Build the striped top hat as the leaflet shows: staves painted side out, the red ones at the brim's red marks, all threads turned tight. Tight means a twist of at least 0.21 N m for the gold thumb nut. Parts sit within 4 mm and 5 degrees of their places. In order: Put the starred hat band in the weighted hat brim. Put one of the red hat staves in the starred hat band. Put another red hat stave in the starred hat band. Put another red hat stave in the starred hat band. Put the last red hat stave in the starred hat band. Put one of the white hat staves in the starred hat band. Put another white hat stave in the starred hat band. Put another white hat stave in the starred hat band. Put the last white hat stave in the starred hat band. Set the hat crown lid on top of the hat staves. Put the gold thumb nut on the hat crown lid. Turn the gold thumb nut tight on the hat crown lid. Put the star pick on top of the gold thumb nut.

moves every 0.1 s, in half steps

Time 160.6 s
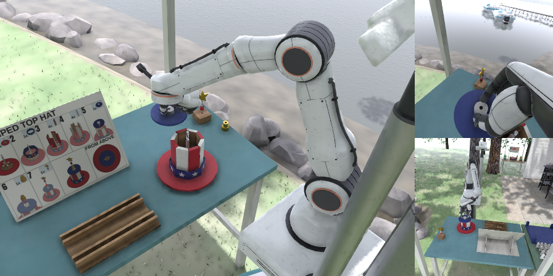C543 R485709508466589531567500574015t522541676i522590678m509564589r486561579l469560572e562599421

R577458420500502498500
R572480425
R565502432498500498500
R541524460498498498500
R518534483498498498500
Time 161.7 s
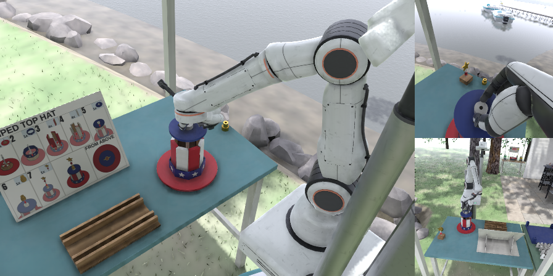C543 R501711492467589530566499575015t522541676i522590678m509564589r486561579l469560572e577593411

R500506498496500503500
R500508498494500503500
R502508498
R502506500
R502508500
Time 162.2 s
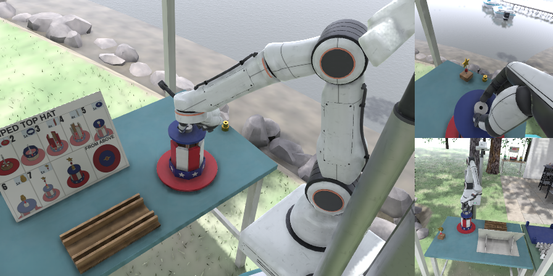C543 R500714492466590528566502575015t522541676i522590678m509564589r486561579l469560572e576593411

R502508500
R504508499
R504508499
R502510498
R500508498
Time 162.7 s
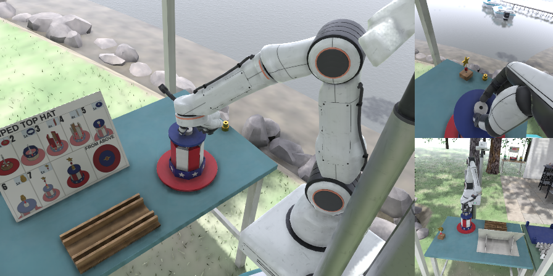C543 R500717492466590528567502575015t522541676i522590678m509564589r486561579l469560572e574593412

R502508498
R502510498
R502510498
R502508500
R502508500
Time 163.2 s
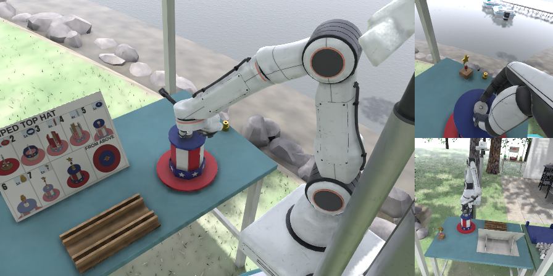C543 R500720492466590528566502575015t522541676i522590678m509564589r486561579l469560572e572594413

R502508498
R502508498t503516496i502482494
R502508498
R502508498
R500508498
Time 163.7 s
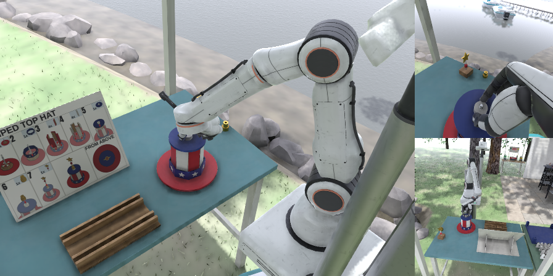C543 R500723492466590528567502575015t523541676i522590678m509564589r486561579l469560572e570595414

R502496500
hold
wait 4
R500496498t501514496i502485496
Rt500506499i501494499
Rt500499500i500501500
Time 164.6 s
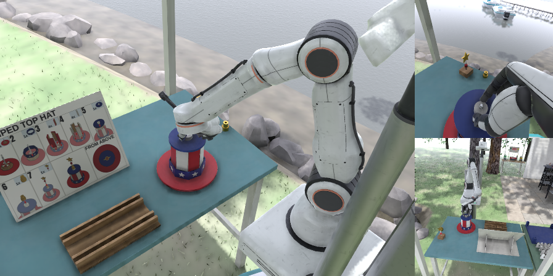C543 R500723492466590528567502575015t522541676i522590678m509564589r486561579l469560572e570595414

hold
Rt501498500i500501500
Rt500498500i500501500
Rt500495500i500504500m500500501r500500501l500500501
Rt499495500i500507500m500500503r500496504l500499502
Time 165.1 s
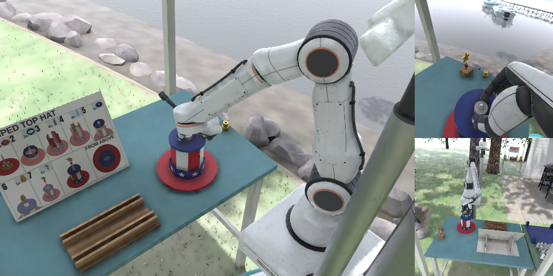C543 R500723491466590528566502575022t522536676i522595678m509564589r486561580l468560572e570595414

Rm500498510r500497509l501497507
Rt499498500m500499508r500498506l502495507
R502496500m499500509r500499504l501498507
R502478500m499500508r500500503l500500504
R502454500t500498500i500502500m500498506l500501504
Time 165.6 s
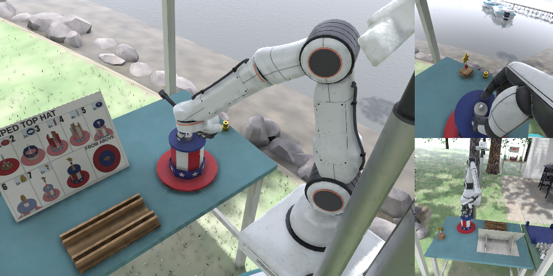C543 R500720491466590528566502575027t522533676i522601678m509562603r486557589l469556581e572594414

R504440499t500497500m500500503r500500503
R504442501m500500502r500500503l501500502
R502462502r500500503
R500484502m500500501r500500503l501499501
hold
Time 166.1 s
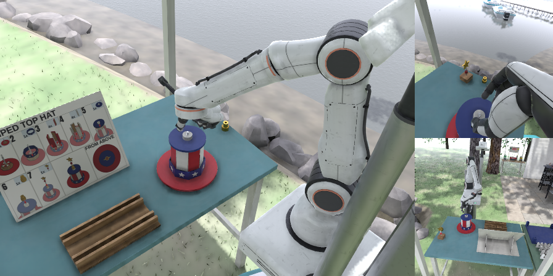C543 R500710492466590528566502575030t521531676i522602678m509562605r486557593l470556584e579592410

R502498500
hold
Rt500497501i500504501m500500503
Rt500485503i501516503m499503524
Rt500470502i505528502m497529556
Rt501466500i510537499m497562566
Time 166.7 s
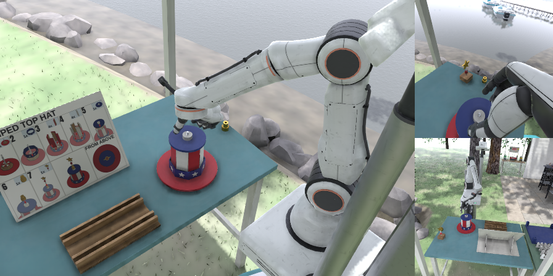C543 R500711491466590528566502575069t521509679i525625681m507574648r486557594l470555585e578592410

Rt500469497i508529497m500572546
Rt500481496i507517496m503553516
Rm503530501
Rm502516499
hold
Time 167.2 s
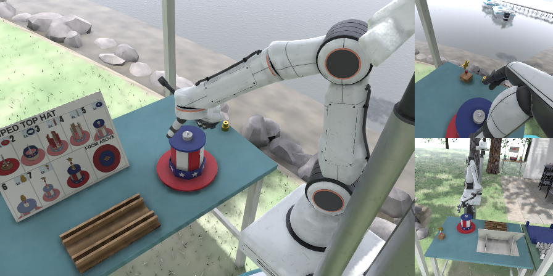C543 R500711491466590528566502575136t521484675i533648677m509647678r486557594l470555585e578592410

Rm500504500
hold
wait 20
R516494524498502498500t500507501i500494501m500497500
R529492548495502497500t500513501i500488501m500492500
R543492573491502495500t500516501i500485501m500487500
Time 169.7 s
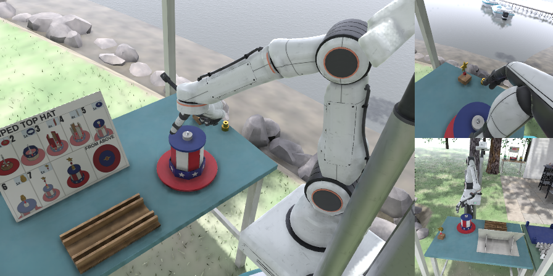C543 R503710497467591526567503574132t522491676i533642678m509646678r486557594l470555585e579592411

R550496584491504493500t500514500i500487500m500487500
R555502591491502491500t500513500i500488500m500487500
R557512591492498489500t500515500i500488500m500488500
R555522589494494487500t500516500i500487500m500488500
R553532585494490487500t500514500i500488500m500488500
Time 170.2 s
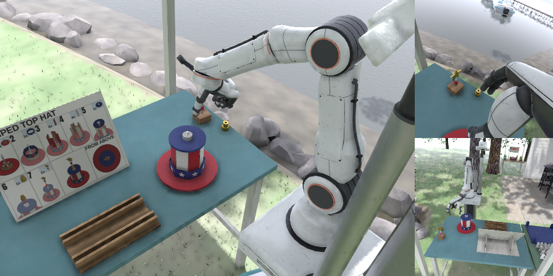C543 R517713520475595516566504575087t522514676i533621678m509625678r486557594l470555585e576594421

R552542583494486485500t500511500i500488500m500488500
R550550578496484484500t500509500i500488500m500488500
R545558572498480484500t500508500i500488500m500488500
R542564567498478484500t500508500i500495500m500488500
R539572563495476482500t500501500i500495500m500490500
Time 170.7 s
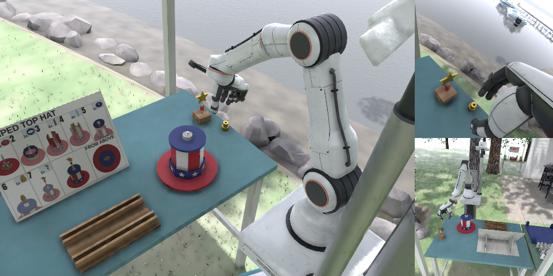C543 R531729541487599506552502585054t522529676i533603678m509606678r486557594l470555585e571601438

R534574556496472484500t500501500m500495500
R526570543496472486500t500498500i501500500m500501500
R518566530498474486500t500505500i500499500m500499500r500500499l500500499
R508552515501484492500t500501500i500499500r499500500l500501500
R503538504502492498500t500503500m500498500
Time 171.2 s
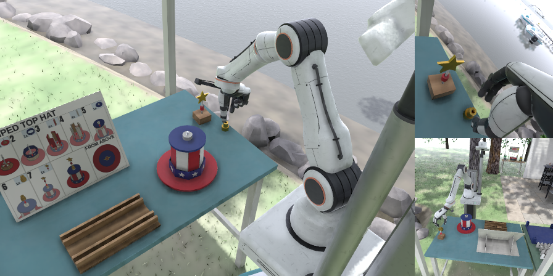C543 R537748552499600499531501595047t522532676i534601678m509601678r486557593l470555584e568611453

R500518498t500509498i500494499m500495499r500501497l500501498
Rt500502500i500499500m500499500r501500500l501500500
Rt500499500i500501500m500501500r500500501
hold
hold
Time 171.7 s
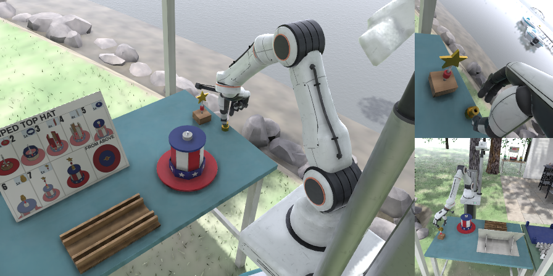C543 R537751552499600500530500595045t521533676i534600678m509600678r486557594l470556584e567612455

hold
hold
R500496498
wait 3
R500508500
R500522502502500498500
R500530502
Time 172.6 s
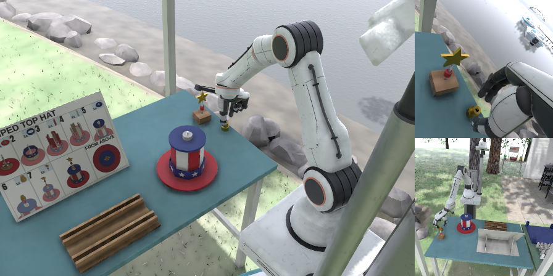C543 R537754552500600500530500595046t521533676i534600678m509600678r486557594l470556584e566614456

R500530500
R500522498
R500514498
hold
R502500500
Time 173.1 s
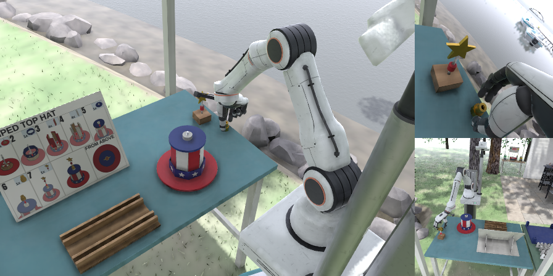C543 R537760552500600500530500595046t521533676i534600678m509600678r486557594l470556584e564617459

hold
Rt500502500i500498500m500498500
Rt500507500i500493500m500492500
Rt500511500i500489500m500489500
Rt500510500i500489500m500489500
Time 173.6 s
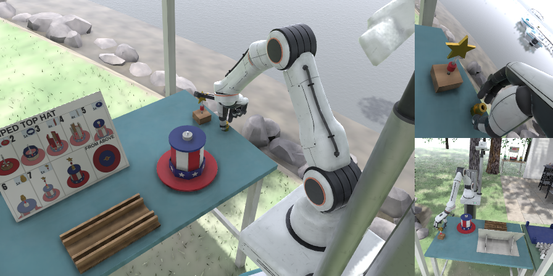C543 R537760552500600501530499595033t522539676i534594678m509594678r486557594l470556584e564617459

Rt500509500i500488500m500489500
Rt500508500i500495500m500495500
Rt500502500i500495500m500495500
Ri500499500m500499500
Rt500504498i499497499m500495498r500500497l500500498
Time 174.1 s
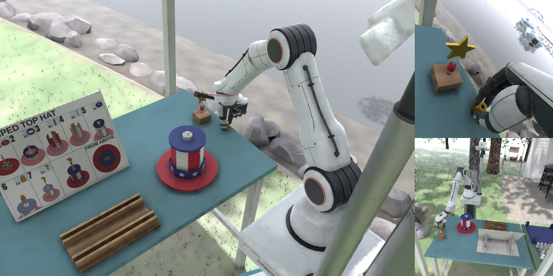C543 R537760552500600501530499595017t522546677i534583678m509585679r486557594l470556584e564617459

Rt501511497i499495498m500494497r500500496l500500496
Rt501513496i499495498m500493497r500500496l501500496
Rt500511497r500500496l501501496
Rt500507498r500500496l501501496
Rr500501496
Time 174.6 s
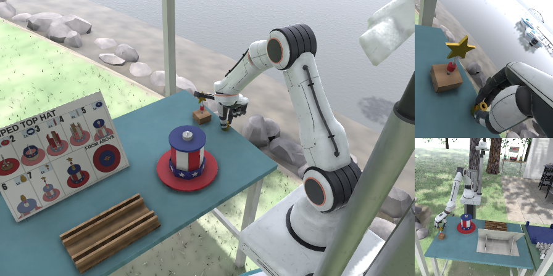C543 R537760552500600501530499595014t522548676i533582677m509585678r486557588l470557579e564617459

Rr500501496l500501497
Ri500497499r500501496l500501497
hold
Rr500501496l500501497
hold
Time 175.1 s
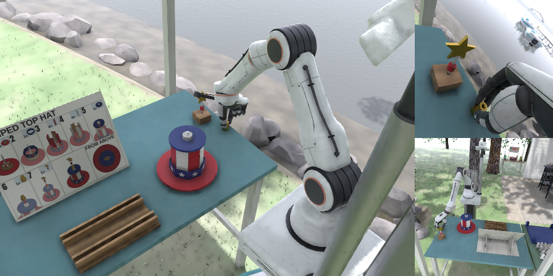C543 R537760552500600501530499595014t521548676i534581677m509585678r486558582l469558574e564617459

hold
Rr499502499l500501499
hold
hold
Rr500502499
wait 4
R499474494
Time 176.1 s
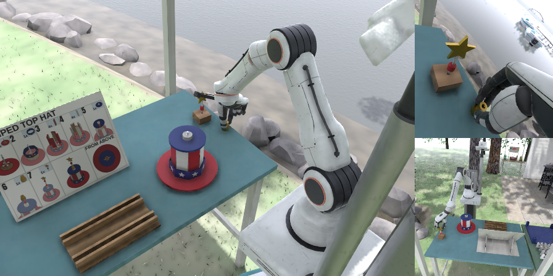C543 R537760552500600500530500595014t522548676i534581677m509584678r486561579l469560572e564617459

R494448489
R484424472500496500500t501508498i499497499
R471412454500492500500
R461408441500488500500
R458412431498486498500t501510497i499496499m499493497
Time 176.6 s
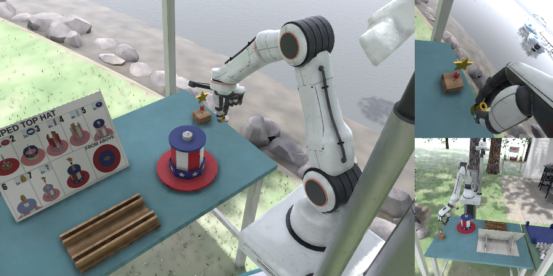C543 R530738541500600502524498597013t522548676i534581677m509583678r486561579l469560572e568605445

R455418426496482499500t501511497i499495499
R451420424496480501500t501512497
R450422422496478501500i499494498m500493497
R450426418496474501500t501512497m500492497
R448430417498472500500
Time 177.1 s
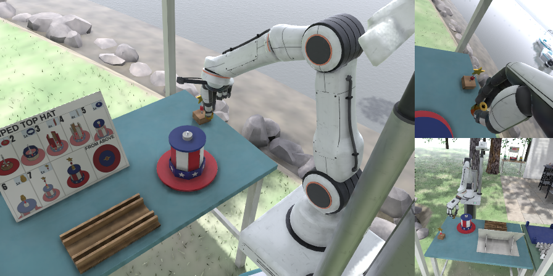C543 R516718520500600502503498600012t522548676i534580677m509583678r486561579l469560572e576595424

R446432417498470500500
R443438413496466501500
R445448415496464503500
R448464419496462503500
R456484430496466501500
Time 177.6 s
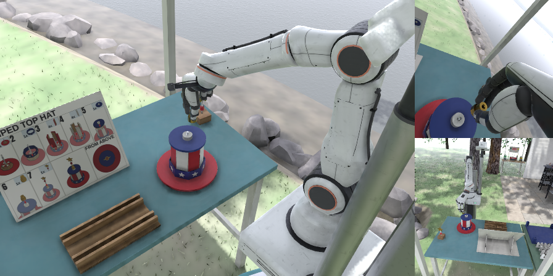C543 R502705497500600502471498596012t522548676i534580677m509583678r486561579l469560572e586591409

R471510456496476499500
R489528479496488501500
R499524494496496501500
R500506500
hold
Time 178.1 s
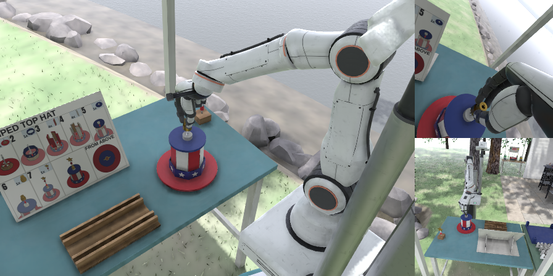C543 R499710493501600500464500593012t522548676i534580677m509583678r486561579l469560572e585591410

Rt500508498i499497500m500495498
hold
Ri499497499
hold
R504496501
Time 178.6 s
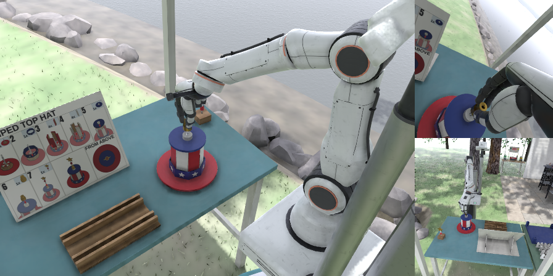C543 R499710493500600500463500593013t522548676i533580678m509583678r486561579l469560572e585591410

hold
hold
hold
R502498498
R501502496504500501500
R501504492507500503500
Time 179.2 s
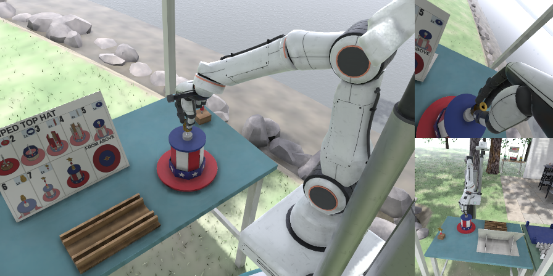C543 R499710493500600502464498593013t522548676i533580677m509583678r486561579l469560572e585591409

R503506490507500503500
R501506492
R501508496
R502508500
R502508500
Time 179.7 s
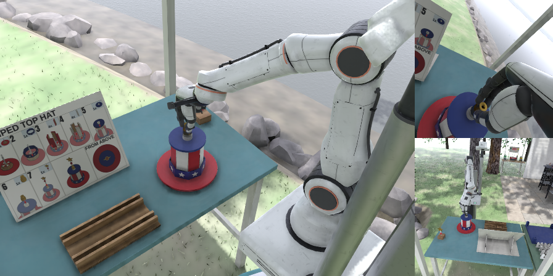C543 R499713492499600504463496593013t522548676i533580677m509583678r486561579l469560572e585591409

R502506500
R502496500t500510497
Rt500511497i499496499m500494498
Rm500493497
hold
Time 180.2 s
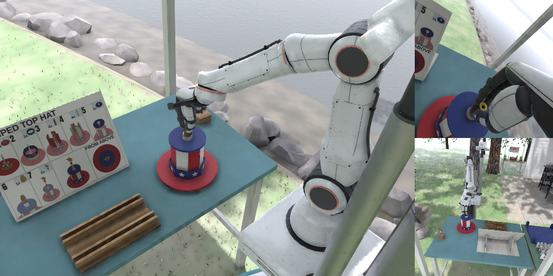C543 R499714492499600504464496593012t522548676i533581678m509584678r486561579l469560572e585591410

hold
hold
R502488500t500509497
R502482500t499508498i500497499m499494498
R502484500
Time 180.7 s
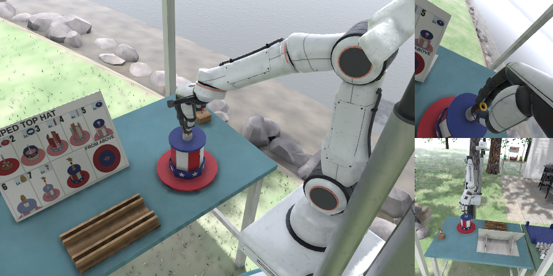C543 R499711492499600504464496593012t522548676i534580678m509583678r486561579l469560572e586591409

hold
hold
hold
R504498499
R504500501498500502500
R504502501
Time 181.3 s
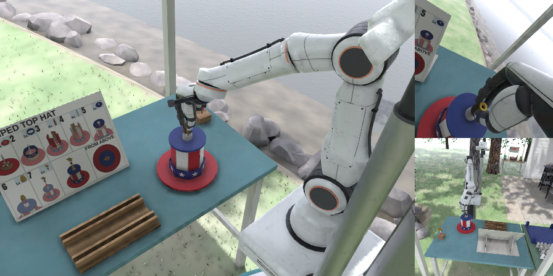C543 R499711492498600504464496593012t521548676i534580678m508583678r486561579l469560572e586591409

R504506501
R502508500
R502508500t501507498i499498499
R502506500
R502506500
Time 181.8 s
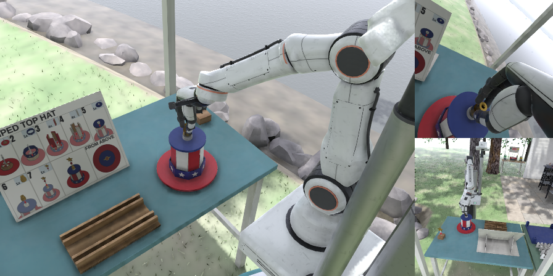C543 R499714492498600503464496593012t522548676i533580677m508583678r486561579l469560572e585591410

R502496500t500510497i499497499m500494497
Rt500511497i499497499
Ri499496499
hold
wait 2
R502496500500518502500t500508498i500497499
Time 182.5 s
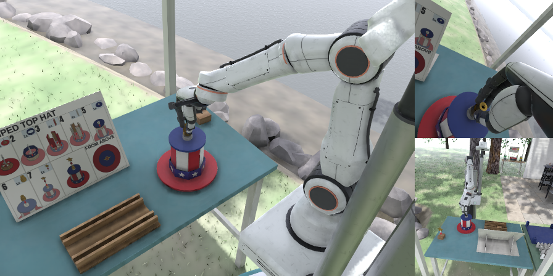C543 R499714492498600503465496594012t521548676i533580678m508583678r486561579l469560572e585591410

R502496500500540500500
R500496500500562500500t501509498
R498496500502580500500t501511497i499496499m500493497
R498496500502588498500t501513496i498495498m500492496
R496498501500592498500
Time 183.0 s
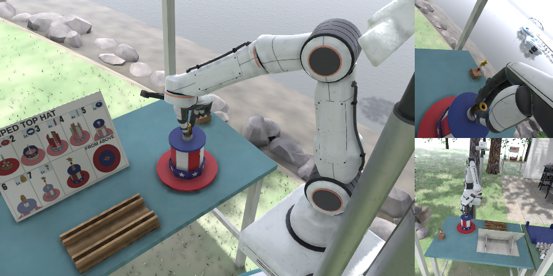C543 R499714492500600505534495594011t520549676i533580677m509583678r486561579l469560572e572594415

R496498501498596498500t502513496m500491496
R498496500498600498500
R498498502498606498500
R498498502498606498500
R498498502498608500500i499494498m499489496
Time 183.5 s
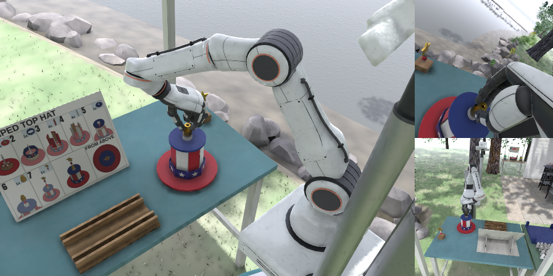C543 R498714492504600503597495524011t520550676i533580678m509584678r486561579l469560572e549607429

R498498502498610500500
R499498504498608500500
R501500504498610502500
R501500504499604504500
R501500504499598504500
